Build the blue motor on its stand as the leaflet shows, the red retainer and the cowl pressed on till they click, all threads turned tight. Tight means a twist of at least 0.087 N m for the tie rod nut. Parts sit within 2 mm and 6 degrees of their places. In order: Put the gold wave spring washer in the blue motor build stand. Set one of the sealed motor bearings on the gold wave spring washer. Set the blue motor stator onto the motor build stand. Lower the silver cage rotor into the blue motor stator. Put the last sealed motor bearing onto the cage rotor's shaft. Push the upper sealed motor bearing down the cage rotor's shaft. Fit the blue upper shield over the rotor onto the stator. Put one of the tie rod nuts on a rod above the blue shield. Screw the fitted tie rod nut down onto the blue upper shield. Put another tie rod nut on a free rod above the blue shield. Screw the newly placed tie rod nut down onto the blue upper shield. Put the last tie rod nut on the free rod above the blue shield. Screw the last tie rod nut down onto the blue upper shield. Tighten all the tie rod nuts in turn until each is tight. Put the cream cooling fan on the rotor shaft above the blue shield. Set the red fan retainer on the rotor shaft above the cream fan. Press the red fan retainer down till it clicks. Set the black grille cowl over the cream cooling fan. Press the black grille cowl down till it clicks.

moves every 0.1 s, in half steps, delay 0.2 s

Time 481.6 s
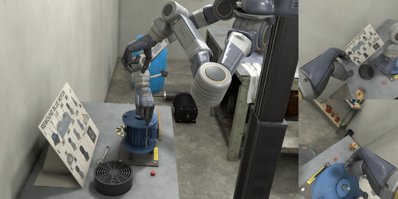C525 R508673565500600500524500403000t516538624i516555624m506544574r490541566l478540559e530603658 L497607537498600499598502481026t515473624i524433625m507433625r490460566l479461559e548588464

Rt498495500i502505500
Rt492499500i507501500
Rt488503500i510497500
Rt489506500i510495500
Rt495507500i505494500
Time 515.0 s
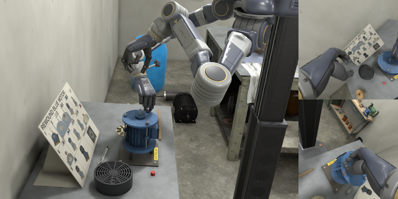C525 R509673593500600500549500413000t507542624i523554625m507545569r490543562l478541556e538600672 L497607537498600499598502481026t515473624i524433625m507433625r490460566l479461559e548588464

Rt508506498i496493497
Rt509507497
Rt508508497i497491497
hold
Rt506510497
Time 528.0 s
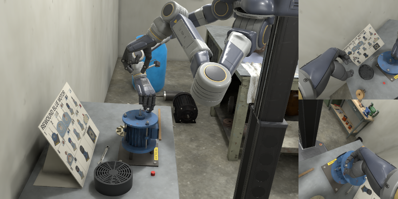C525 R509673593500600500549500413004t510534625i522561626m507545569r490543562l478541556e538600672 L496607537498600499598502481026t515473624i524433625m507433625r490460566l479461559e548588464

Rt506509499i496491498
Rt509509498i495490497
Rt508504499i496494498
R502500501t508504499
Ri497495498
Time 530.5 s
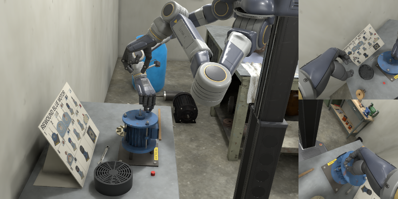C525 R509673593500600500549500413000t508541624i523554625m507545569r490543562l478541556e538601672 L496607537498600499598502481026t515473624i524433625m507433625r490460566l479461559e548588464

Rt509506498i497493497
Ri496493497
Rt508508497i496492497
Rt508509497
hold
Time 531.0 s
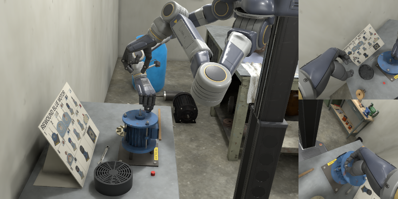C525 R509673593500600500549500413000t511539625i519557626m507545569r490543562l478541556e538600672 L496607537498600499598502481026t515473624i524433625m507433625r490460566l479461559e548588464

Rt504499500i499500500
Rt502496500i499503500
Rt502495500i499504500
Rt499496499i501503499
Rt494499500i506501500
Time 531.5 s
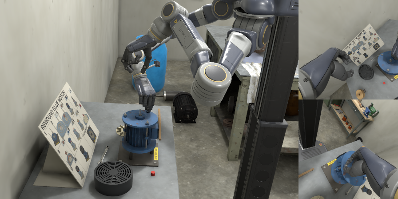C525 R509673593500600500549500413001t516536625i516559626m507545569r490543562l478541556e538600672 L496607537498600499598502481026t515473624i524433625m507433625r490460566l479461559e548588464

Rt489503500i510498500
Rt488505500i510495500
Rt494507499i506494499
Rt501508499i499492498
Rt507509499i495491498
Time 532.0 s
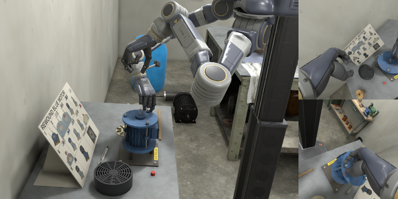C525 R509673593500600500549500413001t505536625i526558626m507545569r490543562l478541556e538601672 L496607537498600499598502481026t515473624i524433625m507433625r490460566l479461559e548588464

Rt509509499i495490498
Rt508504500i497494499
Ri498495498
Rt508504499i497495497
hold
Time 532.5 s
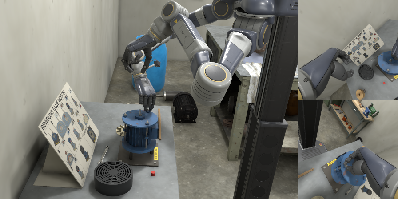C525 R509673593500600500549500413000t508542624i523553626m507545569r490543562l478541556e538600672 L497607537498600499598502481026t515473624i524433625m507433625r490460566l479461559e548588464

Rt508506498i497494497
hold
Ri498493497
Rt507507497i498493497
hold
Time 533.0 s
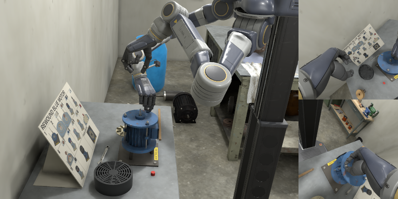C525 R509673593500600500549500413000t510539624i521556625m507545569r490543562l478541556e538600672 L497607537498600499598502481026t515473624i524433625m507433625r490460566l479461559e548588464

Rt501497500i500502500
Rt499495500i502505500
Rt498495500
Rt496498500i504502500
Rt494501500i505498500
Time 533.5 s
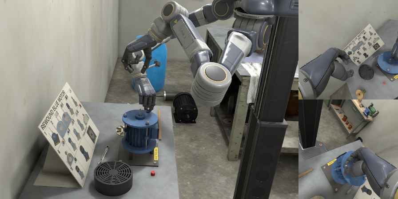C525 R509673593500600500549500413001t512536624i520559625m507545569r490543562l478541556e538600672 L496607537498600499598502481026t515473624i524433625m507433625r490460566l479461559e548588464

Rt494504500i506496500
Rt496505500i504495500
Rt501506500i500494499
Rt506508499i496492498
Rt509509499i495490498
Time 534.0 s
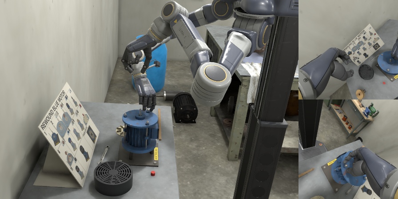C525 R509673593500600500549500413000t504538624i527557625m507545569r490543562l478541556e538601672 L496607537498600499598502481026t515473624i524433625m507433625r490460566l479461559e548588464

Rt509505500i496494499
hold
hold
Rt507506499i498495498
hold
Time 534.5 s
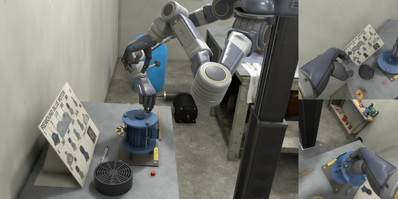C525 R509673593500600500549500413000t509540625i523554626m507545569r490543562l478541556e538600672 L497607537498600499598502481026t515473624i524433625m507433625r490460566l479461559e548588464

hold
Rt506507498i498494497
hold
hold
Rt503508498i499492497
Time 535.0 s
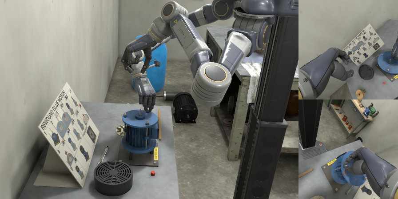C525 R509673593500600500549500413000t510539625i522556626m507545569r490543562l478541556e538600672 L496607537498600499598502481026t515473624i524433625m507433625r490460566l479461559e548588464

Rt499503498i501496498
Rt495499499i503501499
Rt495497500i503503500
Rt498496500i500504500
Rt504495500i497504500
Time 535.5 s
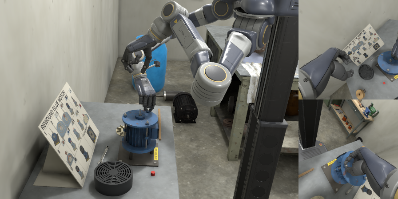C525 R509673593500600500549500413000t508539624i524556625m507545569r490543562l478541556e538601672 L496607537498600499598502481026t515473624i524433625m507433625r490460566l479461559e548588464

Rt507496500i493504500
Rt508497500i494503500
Rt499500500i499500500m500500501
Rt502499500i497500500m499499504r500500502l500500501
Rt502499500l500500502
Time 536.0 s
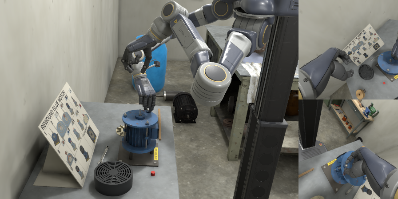C525 R509673593500600500549500413005t513533624i518562625m507545570r490543562l478541556e538601672 L496607537498600499598502481026t515473624i524433625m507433625r490460566l479461559e548588464

Rt504506500i497498500m500498504r500498504l501498503
Rt502506500i499496500
Rr500498502
Rt500500499
Rt500505498i500496499m500500499r500500499
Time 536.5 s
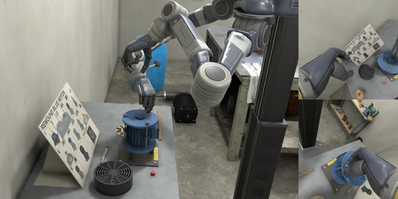C525 R509673593500600500549500413000t515536625i516560626m507543575r490541566l479539559e538601672 L496607537498600499598502481026t515473624i524433625m507433625r490460566l479461559e548588464

Rt501510497i501492497m500500497r500500497l500500498
Rl501500497
Rm500500497r500500497
Rm500500497r500500497l501501497
Rm500500497r500500497
Rm500500497r500500497l500500498
Rm500500497r500500497l500500498
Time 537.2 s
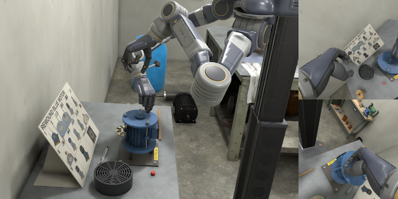C525 R509673593500600500549500413000t515538624i516559625m507543571r490540562l479539556e538600672 L496607537498600499598502481026t515473624i524433625m507433625r490460566l479461559e548588464

hold
Rm500500497r500501497l500501498
hold
Rm500500497l500501498
hold
Rm500501498r499501499l500501499
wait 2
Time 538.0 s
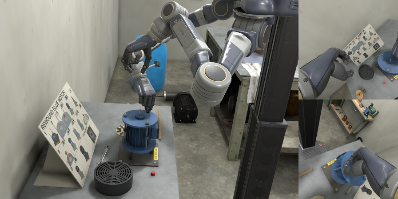C525 R509673593500600500549500413000t515538624i516559625m507544565r490541557l478541552e538600672 L496607537498600499598502481026t515473624i524433625m507433625r490460566l479461559e548588464

Rt501504499i501496499m500499502r500499501l500499501
Rt500496500i500504500m500499503r501499502l500499502
Rt498495500i501505500m500499503r501499503
Rt495497500i504503500m500500503r500500503l501500502
Rt491501500i508499500l501500502
Rt490505500i509496500m500500502r500500502
Rt494506500i507494500m500500502
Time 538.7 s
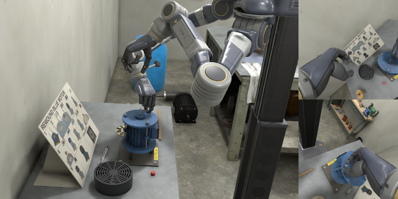C525 R509673593500600500549500413004t512534625i518563625m507544567r490541560l478541553e538601672 L496607537498600499598502481026t515473624i524433625m507433625r490460566l479461559e548588464

Rt500507499i501493499r500499502l500499501
Rt506509499i497491498
Rt508510498i495490497m500500501
Rt508506500i496494499l500500501
Rt508505499i497495498
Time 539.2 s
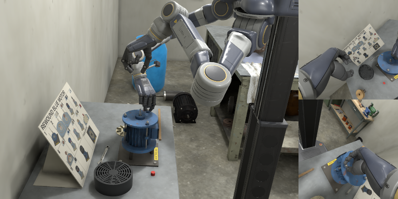C525 R509673593500600500549500413000t506541624i525555625m507544569r490540562l478540555e538601672 L496607537498600499598502481026t515473624i524433625m507433625r490460566l479461559e548588464

hold
Rt508506498i497495497r500500501
Rt508506497m500500501
Rt509507497i497494497
Ri497495498
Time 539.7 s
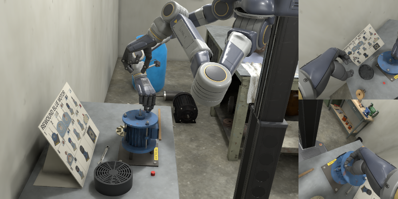C525 R509673593500600500549500413000t509541624i520555624m507544570r490540563l478540556e538600672 L497607537498600499598502481026t515473624i524433625m507433625r490460566l479461559e548588464

Rt508507498
hold
Rt505496501i499505501
Rt504493501i499508501
Rt503492501i499508501
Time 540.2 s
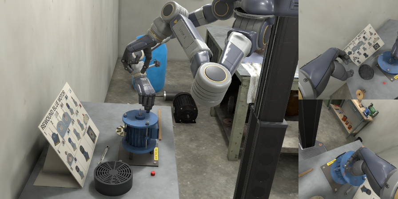C525 R508673593499600499549500413000t513541624i516555624m507544571r490540563l478540556e538600672 L496607537498600499598502481026t515473624i524433625m507433625r490460566l479461559e548588464

Rt499495500i502505500
Rt493500500i507500500
Rt489504500i510497500
Rt490506500i509495500
Rt496507500i504494500
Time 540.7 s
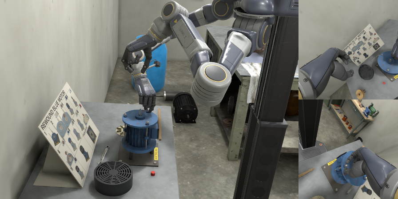C525 R509673593500600500549500413004t511534625i520563625m507544571r490540563l478540556e538601672 L497607537498600499598502481026t515473624i524433625m507433625r490460566l479461559e548588464

Rt503509499i498492499
Rt508510498i495490497
Rt509506499i495493498
hold
Rt508505499
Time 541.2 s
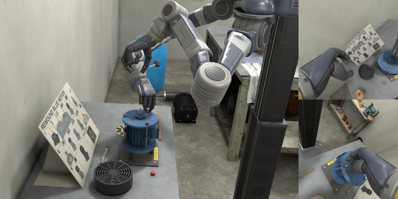C525 R509673593500600500549500413000t507543624i524555625m507544571r490540563l478540556e538601672 L496607537498600499598502481026t515473624i524433625m507433625r490460566l479461559e548588464

Rt508506498i498495498
Rt509506498i498494498
Rt509507497i497494497
Ri497493497
Rt508508497
Ri499494498
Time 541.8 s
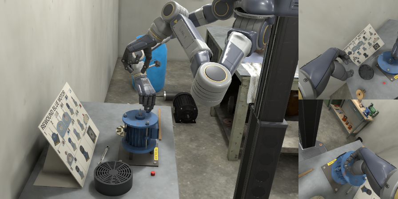C525 R509673593500600500549500413000t510541624i520556625m507544571r490540563l478540556e538600672 L497607537498600499598502481026t515473624i524433625m507433625r490460566l479461559e548588464

Rt504497501i498504501
Rt504495501i498506501
Rt504493501i499508501
R503504502t501495500i501505500
Rt495498500i505502500
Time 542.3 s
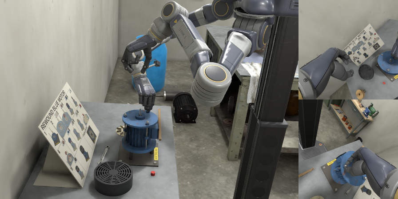C525 R509673593500600500549500413000t513538625i516558625m507544571r490540563l478540556e538600672 L496607537498600499598502481026t515473624i524433625m507433625r490460566l479461559e548588464

Rt490502500i509498500
Rt489505500i509495500
Rt494507499i506494499
Rt501508499i500493499
Rt506510499i496491498
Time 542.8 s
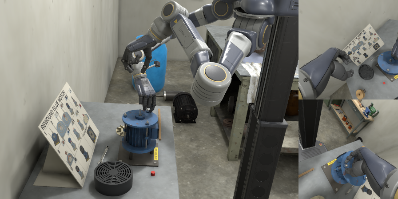C525 R509673593500600500549500413002t507535625i524561625m507544571r490540563l478540556e538601672 L496607537498600499598502481026t515473624i524433625m507433625r490460566l479461559e548588464

Rt508510499i495490498
Rt508505499i496494498
Rt508505499
Rt509505498
Ri498494497
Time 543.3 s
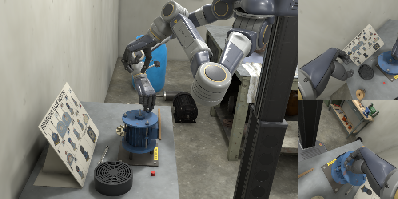C525 R509673593500600500549500413000t507542625i522556625m507544571r490540563l478540556e538601672 L497607537498600499598502481026t515473624i524433625m507433625r490460566l479461559e548588464

Rt509506497i497494497
Ri497493497
Rt509507497i497493497
hold
Ri500494498
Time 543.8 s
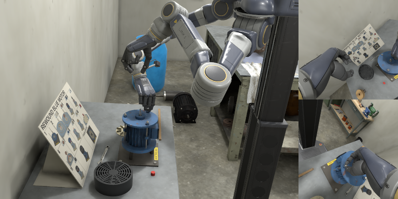C525 R509673593499600500549500413000t510541624i518557625m507544571r490540563l478540556e538600672 L496607537498600499598502481026t515473624i524433625m507433625r490460566l479461559e548588464

Rt504495501i499505501
Rt504492501i499508501
Rt503492501
Rt498496500i503504500
Rt492500500i508500500
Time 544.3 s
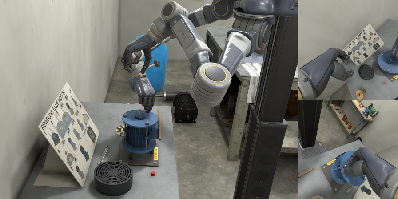C525 R508673593499600500549500413000t513540623i516557624m507544571r490540563l478540556e538600672 L496607537498600499598502481026t515473624i524433625m507433625r490460566l479461559e548588464

Rt489504500i510496500
Rt491506500i508494500
Rt497507500i502493499
Rt504509500i497492499
Rt508510499i495490498
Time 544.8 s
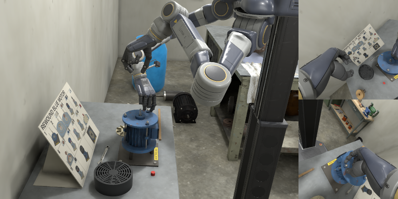C525 R509673593500600500549500413000t505537624i526560625m507544571r490540563l478540556e538601672 L496607537498600499598502481026t515473624i524433625m507433625r490460566l479461559e548588464

Rt509506500i496494499
hold
Rt509505499
Rt508506498i497494497
Rt508506497
